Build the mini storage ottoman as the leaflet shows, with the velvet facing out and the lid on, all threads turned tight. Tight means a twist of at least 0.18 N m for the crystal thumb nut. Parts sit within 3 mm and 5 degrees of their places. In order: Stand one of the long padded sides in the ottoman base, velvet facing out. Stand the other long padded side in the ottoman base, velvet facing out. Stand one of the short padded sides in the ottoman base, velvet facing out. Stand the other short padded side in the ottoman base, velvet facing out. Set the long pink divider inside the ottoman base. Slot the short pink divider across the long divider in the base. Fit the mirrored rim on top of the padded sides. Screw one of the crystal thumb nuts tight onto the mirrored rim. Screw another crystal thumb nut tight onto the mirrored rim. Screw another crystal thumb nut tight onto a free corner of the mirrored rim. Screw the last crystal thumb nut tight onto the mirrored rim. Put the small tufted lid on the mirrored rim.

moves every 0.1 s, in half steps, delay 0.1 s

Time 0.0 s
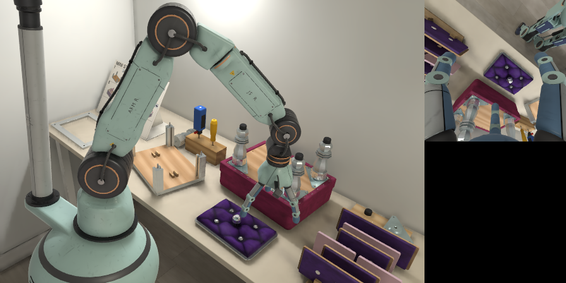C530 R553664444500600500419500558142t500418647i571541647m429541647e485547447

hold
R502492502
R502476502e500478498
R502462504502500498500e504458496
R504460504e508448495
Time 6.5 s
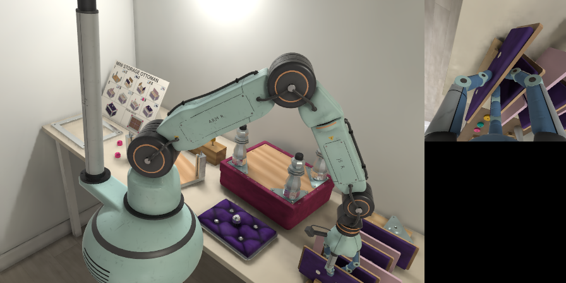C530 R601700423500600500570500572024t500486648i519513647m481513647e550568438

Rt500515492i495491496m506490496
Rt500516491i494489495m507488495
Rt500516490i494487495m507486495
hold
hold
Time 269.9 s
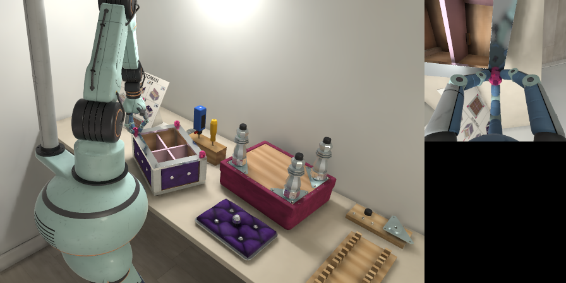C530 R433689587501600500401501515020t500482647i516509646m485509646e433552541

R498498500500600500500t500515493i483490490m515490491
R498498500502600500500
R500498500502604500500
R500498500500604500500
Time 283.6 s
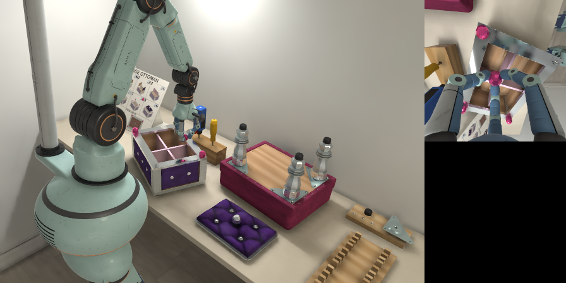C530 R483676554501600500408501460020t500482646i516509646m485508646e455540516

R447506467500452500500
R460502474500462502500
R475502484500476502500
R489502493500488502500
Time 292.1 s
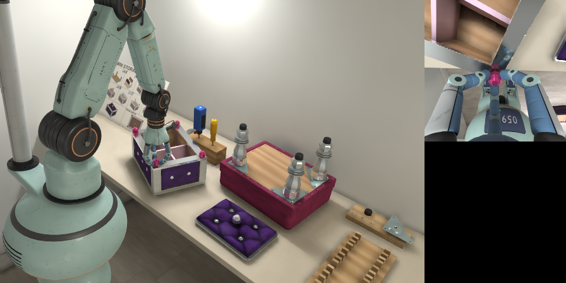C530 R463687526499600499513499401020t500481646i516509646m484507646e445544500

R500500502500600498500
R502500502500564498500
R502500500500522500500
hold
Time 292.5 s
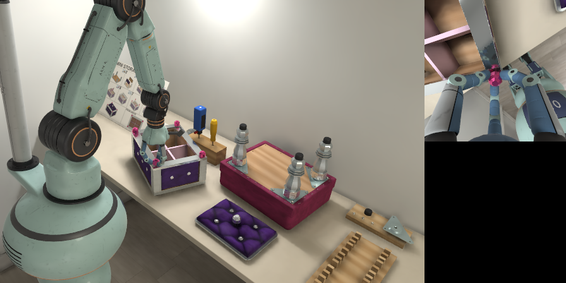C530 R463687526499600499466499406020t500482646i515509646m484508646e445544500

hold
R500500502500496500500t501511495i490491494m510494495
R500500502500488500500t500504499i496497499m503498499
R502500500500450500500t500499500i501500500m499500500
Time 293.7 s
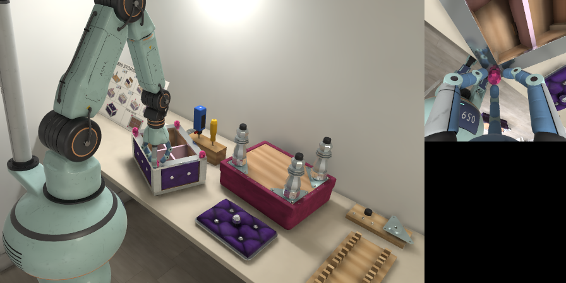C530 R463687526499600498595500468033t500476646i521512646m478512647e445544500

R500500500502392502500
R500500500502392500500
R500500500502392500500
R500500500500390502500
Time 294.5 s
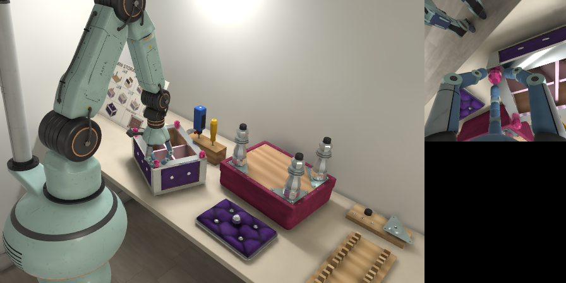C530 R463687527499600499524501597034t500475646i522513646m478512647e445544500

R500500500500390502500
R500500500500392500500
R500500500500392500500
R500500500500392502500
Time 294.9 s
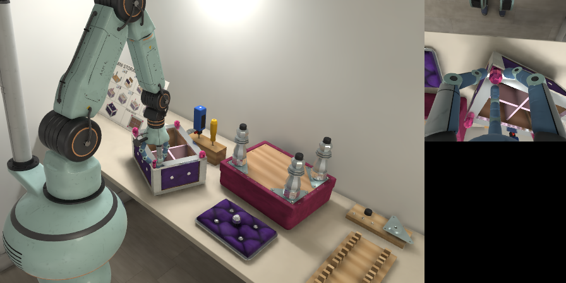C530 R463687526499600499444501583034t500475646i522513646m478512647e445544500

R500500500500392502500
R500500500502392502500
R500500500502394502500
R500500500502394500500
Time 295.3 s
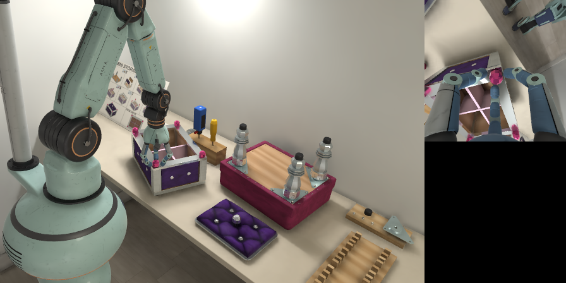C530 R463687526499600499401499516034t500475646i522513646m478512647e445544500

R500500500500390500500
R500500500500392500500
R500500500502400502500
R500500500500438502500
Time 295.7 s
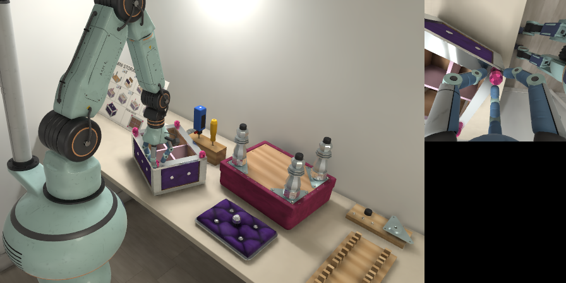C530 R463687527499600499420498440034t500475646i522513646m478512647e445544500

R500500500500478500500
hold
hold
R500500498500504500500t500505500i496497500m505498499
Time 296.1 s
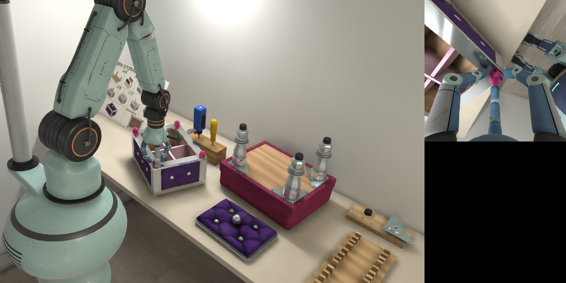C530 R463687526499600499427498432034t500475646i522513646m478512647e445544500

R500500498500506500500t500510500i492495500
R500500498500508500500t500504500i495497500m505498500
R500500500500508500500t500504500i496498500m504498500
R500500500500506500500t500502499i498499499m502499499
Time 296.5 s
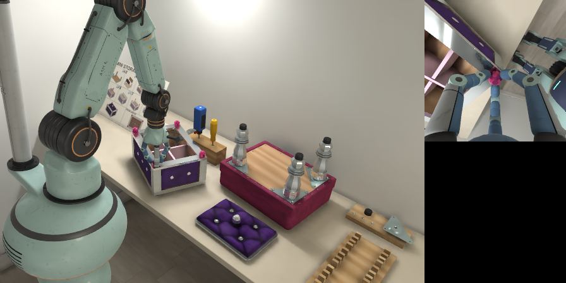C530 R463687526499600499423498436023t500481646i516510647m482511647e445544500

R502500500500512500500t500506497i493496496m507496496
R502500500500550500500t500509496i488493494m511493494
R500500500500588498500
R500498500498602498500
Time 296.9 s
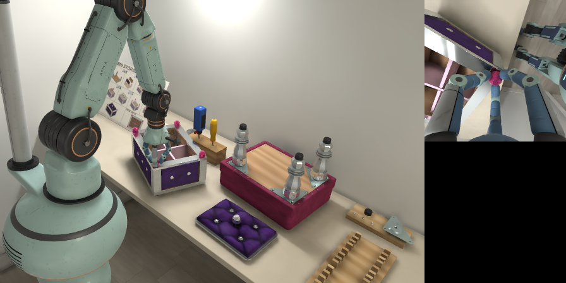C530 R463687526499600499405499468020t500483646i516508646m483510646e445544500

R500498500498606500500t500509496i487494493m512492493
R500500502500608500500t500510495i485493492m514491492
R502498502500608498500t500511495i484493491
R502498502498608498500
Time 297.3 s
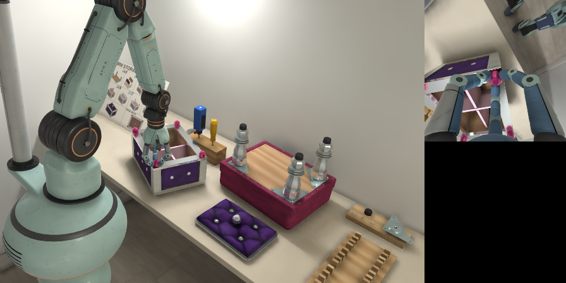C530 R463687526499600499412500547019t500484645i516508646m484511645e445544500

R502498502498608498500i483493491m513490493
R502498502500608498500
R502498502500608498500
R504498502500608498500
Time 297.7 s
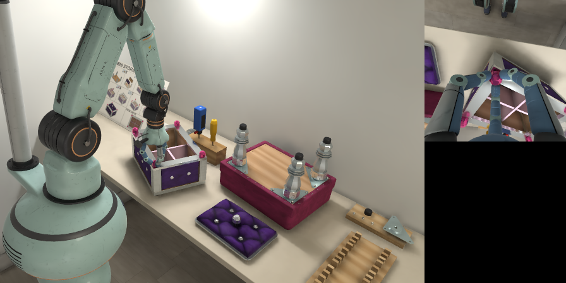C530 R463687526499600499474501597019t500484646i516508646m484510646e445544500

R504498502500608500500
R504498502500608500500
R504498502500608498500
R504498500498606498500i482495491m512491493
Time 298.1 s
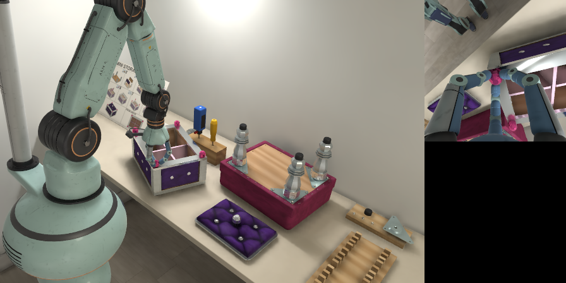C530 R463687526499600499552502585019t500483646i516507646m484509645e445544500

R504498500498608498500
R504498500500608498500
R504498500500608498500
R504498498500608498500
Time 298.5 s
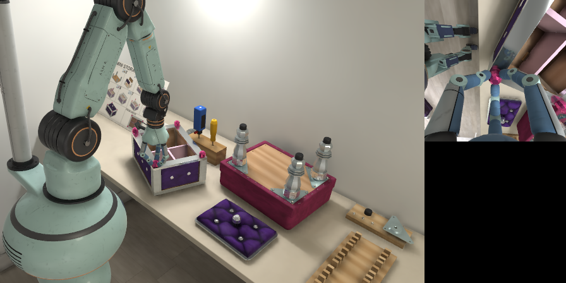C530 R463687526499600499598501520019t500482646i516507646m484509645e445544500

R504498498500608498500i482496491m512493494
R504498498498608500500
R504498498498608500500
R502500498498606498500
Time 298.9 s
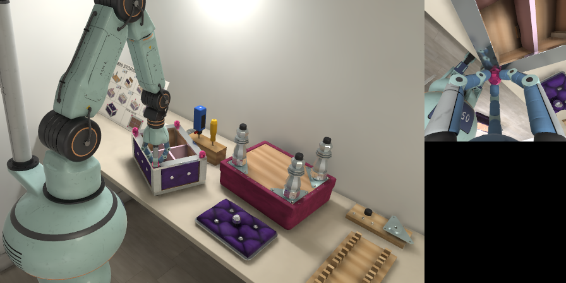C530 R463687527498600499582500442019t500482646i514508645m483508646e445544500

R502498498500608498500t500513494i484495492m514494493
R502498496500608498500
R500498496498610498500
R500498498498608498500
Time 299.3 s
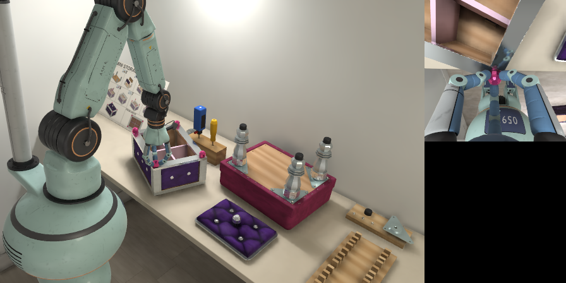C530 R463687526499600499513499401019t500483646i514509645m482508646e445544500

R500500498498600498500
R500498498500560500500i486494492m516494492
R500498498500520500500
Rt500508496i490496495m511497495
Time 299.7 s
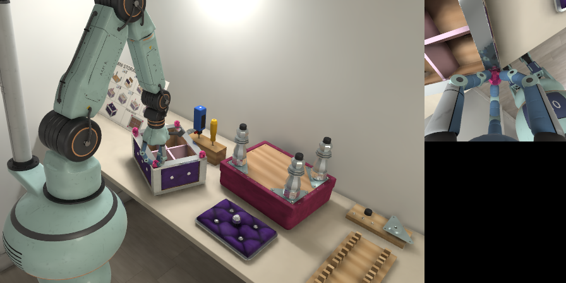C530 R463687526499600499465499406019t500483646i514509645m482509646e445544500

Rt500509495i489496494m513495494
Rt500507497i491496496m510496496
R500498498500498500500t500503499i497499499m504498499
R500498498500488500500t500499500i501500500m499500500
R500500500500450500500t500497500i502501500m498501500
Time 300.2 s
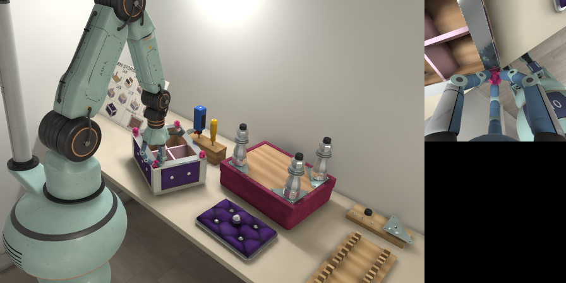C530 R463687526499600499469499405022t500482646i515509646m481509647e445544500

R500500500500412502500t500495500i504502500m496503500
R500500500500394502500t500493500i506503500m496504500
R500500500502390502500m498502500
R500500500502392502500t500497500m500501500
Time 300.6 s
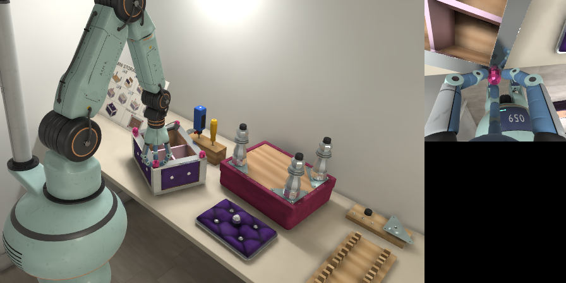C530 R463687526499600499541499409033t500475646i520512646m477512647e445544500

R500500500502390500500i502501501
R500500500502392500500
R500500500500390502500
R500500500500394502500
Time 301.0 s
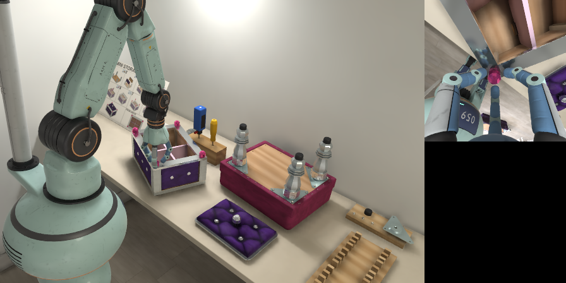C530 R463687526499600499595501469035t500474646i522513647m478512647e445544500

R500500500502392502500
R500500500502392500500
R500500500500390500500
R500500500500392502500
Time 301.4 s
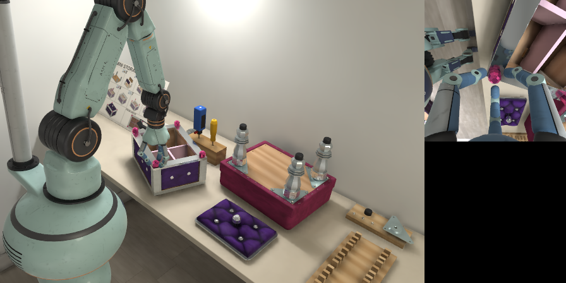C530 R463687526499600499587501549035t500474646i522513647m478512647e445544500

R500500500500392502500
R500500500502394502500
R500500500502392502500
R500500500500392500500
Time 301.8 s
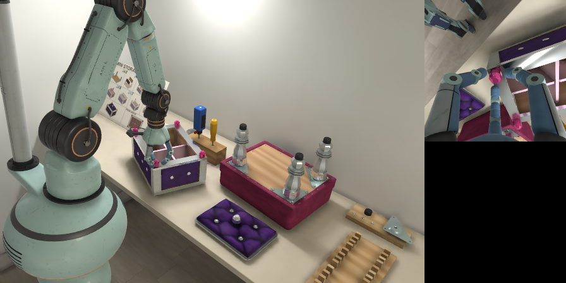C530 R463687526499600499523501597035t500474646i522513647m478512647e445544500

R500500500500394500500
R500500500502392502500
R500500500502392502500
R500500500500390500500
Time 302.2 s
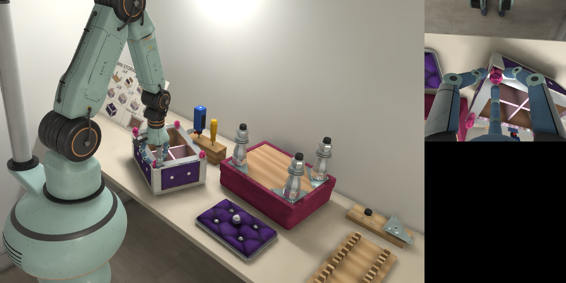C530 R463687526499600499445500583035t500474646i522513647m478512647e445544500

R500500500500392500500
R500500500500392502500
R500500500502392502500
R500500500502392502500
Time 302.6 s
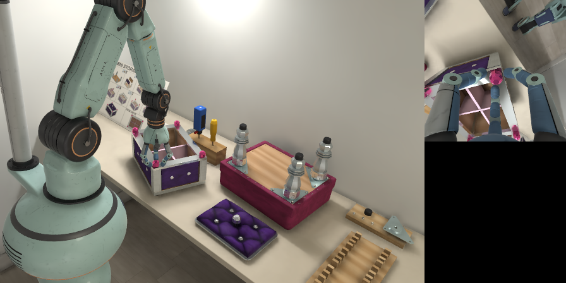C530 R463687526499600499401499516035t500474646i522513647m478512647e445544500

R500500500500392500500
R500500500500390500500
R500500500502400502500
R500500500502438502500
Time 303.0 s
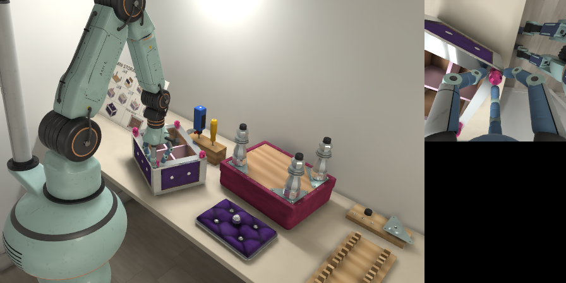C530 R463687526499600499420498440035t500474646i522513647m478512647e445544500

R500500500500480500500
hold
R500500500500500500500
hold
hold
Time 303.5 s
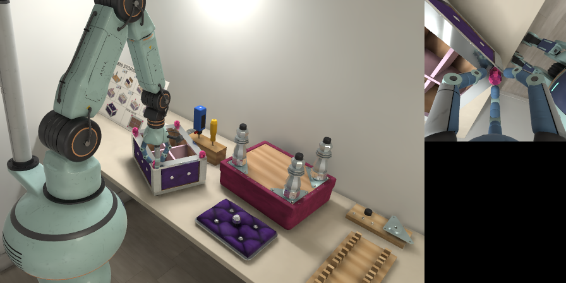C530 R463687526499600499426498432035t500474646i522513647m478512647e445544500

R500500500500504500500t500506500i495497500m505497500
R500500500500506500500t500510500m509495500
R500500500500506500500t500505500i495497500m505498500
R500500500500506500500t500505500i495497500m501500500
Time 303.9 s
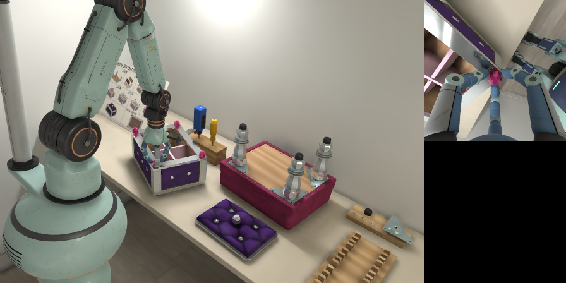C530 R463687526499600499424498435025t500481647i518511647m482510647e445544500

R500500500500506500500t500502499i497498499m505497498
R502500500500514500500t500507497i492495496m511493495
R500500500500550498500t500509496i489494494m514491493
R500500500500586498500t500509496i489494494m514491493
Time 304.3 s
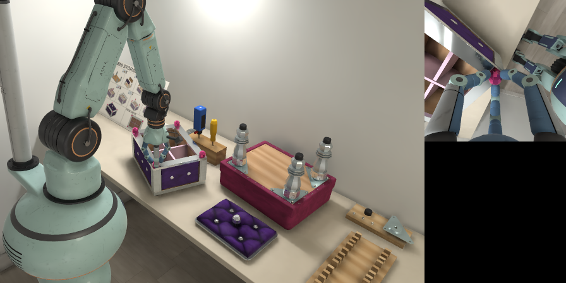C530 R463687526499600499417498444021t500483646i516509646m483510647e445544500

R502500500498604498500t500510496i487494493m515490492
R502500500498608500500t500511495i485494492m516489491
R500500500500606500500i484493491m517488490
R500500500500606498500
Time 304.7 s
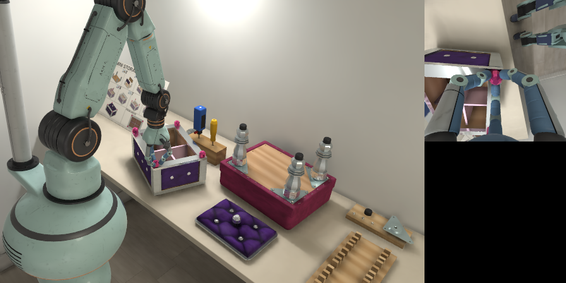C530 R463687526499600499402499519019t500484646i516508646m484510647e445544500

R502500500498606498500
R502500502498608498500
R502500502500608498500
R502500500500608500500
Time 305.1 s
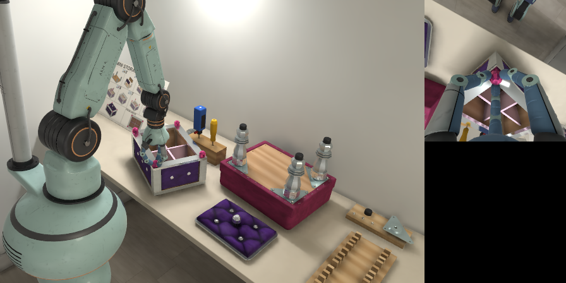C530 R463687526499600498446501584019t500484646i516508646m484510646e445544500

R502500500500606500500t500511494i483495491m515489491
R502500502498608498500
R502500502498608498500
R504500500500608498500
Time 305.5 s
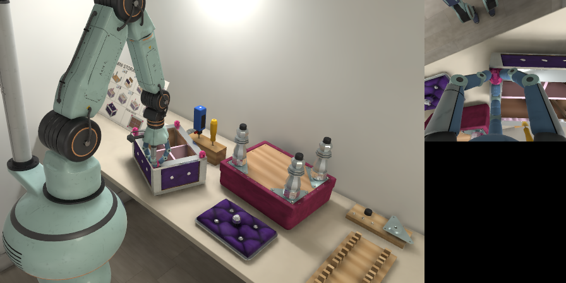C530 R463687526499600498525502597019t500483646i516508646m485510646e445544500

R504500500500608498500
R504500500500608498500i482496492m514489492
R504500500500608498500
R504500500500608500500
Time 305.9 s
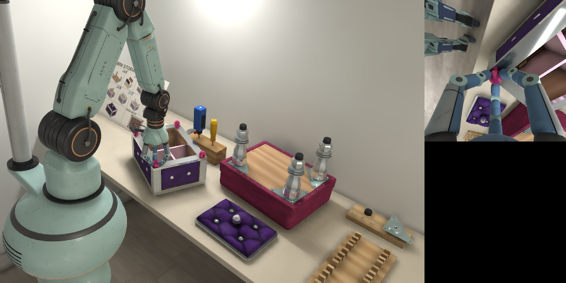C530 R463687526499600499587501548019t500482646i516507646m485509646e445544500

R504500500500608500500
R504500498498608498500
R502500498498608498500i483498492
R502500498500606498500
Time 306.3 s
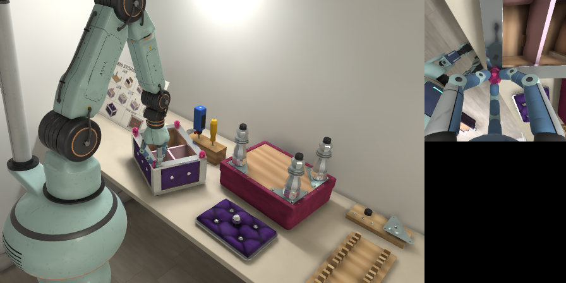C530 R463687526499600499595500469019t500482646i515507646m484507646e445544500

R502500498500608498500
R502500498498608500500t500513494i485497493m516492491
R502500498498608500500
R502500498498606498500
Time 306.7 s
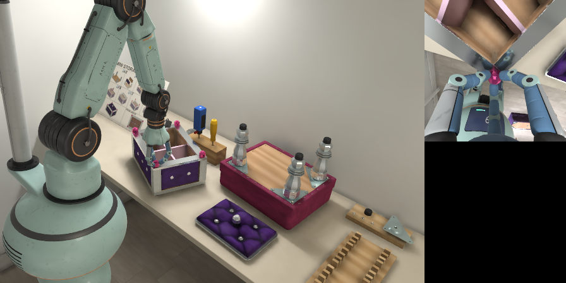C530 R463687526499600499542499409019t500482646i514509645m482507647e445544500

R500500498498606498500i487496494m518492491
R500500500500598498500
R500500500500562500500
R500500498500522500500i488494494m518491490
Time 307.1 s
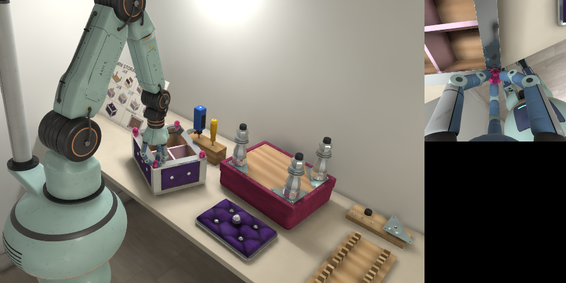C530 R463687526499600499469499405019t500483646i514509645m483508647e445544500

Rt500508497i492497497m513494494
Rt500509496i492496496m514494493
Rt500507497i493497497m512495495
R502502500500496500500t500503499i497499499m504498499
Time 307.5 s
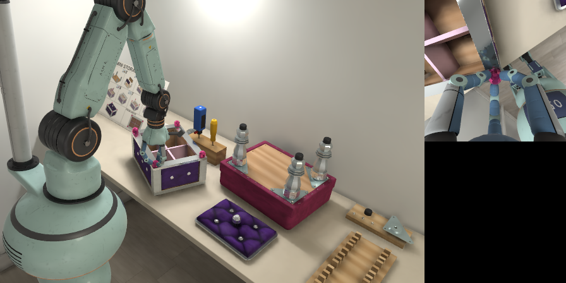C530 R463687526499600499465499406019t500483646i514509646m483508647e445544500

R502502500500486500500t500499500i501501500m499500500
R500502500500450500500t500497500i502501500m498501500
R500502500500412502500t500495500i504502500m497503500
R500500500500398502500t500493500i507503500m497504499
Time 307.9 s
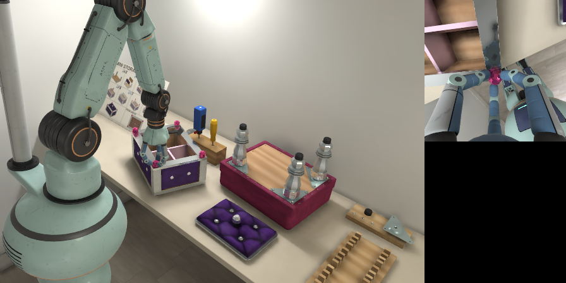C530 R463687526499600499501499400025t500479646i516511646m480509647e445544500

R500500500502394500500
R500500498502392500500t500497500m499502499
R500500500500392502500i501500501m500501500
R500500500500394502500
